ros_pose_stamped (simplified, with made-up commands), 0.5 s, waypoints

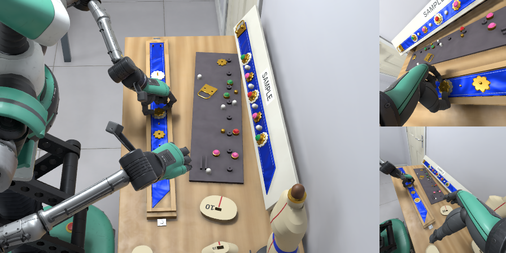R 391 -242 278, -21 37 -91, 80 60 6, 96, tips 15 -12 123, 21 106 124, 4 106 125, -13 107 122, -28 104 102. L 401 201 23, 0 0 -100, -92 -38 0, 17, tips 17 -24 108, 18 -66 109, 6 -45 63, -10 -43 56, -22 -42 51. Base. Camera 394 -1116 1305, 6 70 -71, 100 -6 2
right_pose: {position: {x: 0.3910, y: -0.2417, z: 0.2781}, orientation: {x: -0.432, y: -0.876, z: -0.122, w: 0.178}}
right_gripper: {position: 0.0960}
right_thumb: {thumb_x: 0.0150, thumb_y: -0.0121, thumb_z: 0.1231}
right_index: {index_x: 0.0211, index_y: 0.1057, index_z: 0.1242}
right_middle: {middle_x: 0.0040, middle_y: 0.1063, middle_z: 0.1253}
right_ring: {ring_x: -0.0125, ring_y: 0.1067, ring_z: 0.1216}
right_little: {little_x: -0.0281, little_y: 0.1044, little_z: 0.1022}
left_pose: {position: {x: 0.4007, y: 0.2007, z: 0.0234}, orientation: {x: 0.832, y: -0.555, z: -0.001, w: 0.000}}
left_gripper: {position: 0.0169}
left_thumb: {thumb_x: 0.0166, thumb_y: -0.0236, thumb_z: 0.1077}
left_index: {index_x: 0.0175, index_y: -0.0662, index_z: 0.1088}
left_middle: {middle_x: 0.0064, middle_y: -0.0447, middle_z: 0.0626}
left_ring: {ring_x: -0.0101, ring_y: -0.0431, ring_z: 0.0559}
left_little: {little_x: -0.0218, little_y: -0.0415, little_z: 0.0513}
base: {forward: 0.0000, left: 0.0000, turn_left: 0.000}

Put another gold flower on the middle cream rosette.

right_thumb: {thumb_x: 0.0149, thumb_y: -0.0120, thumb_z: 0.1231}
right_index: {index_x: 0.0211, index_y: 0.1056, index_z: 0.1243}
left_pose: {position: {x: 0.4006, y: 0.2006, z: 0.0206}, orientation: {x: 0.832, y: -0.555, z: -0.001, w: 0.000}}
left_gripper: {position: 0.0193}
left_thumb: {thumb_x: 0.0167, thumb_y: -0.0216, thumb_z: 0.1077}
left_index: {index_x: 0.0176, index_y: -0.0683, index_z: 0.1090}
left_middle: {middle_x: 0.0065, middle_y: -0.0448, middle_z: 0.0626}
left_ring: {ring_x: -0.0104, ring_y: -0.0425, ring_z: 0.0560}
left_little: {little_x: -0.0213, little_y: -0.0411, little_z: 0.0518}
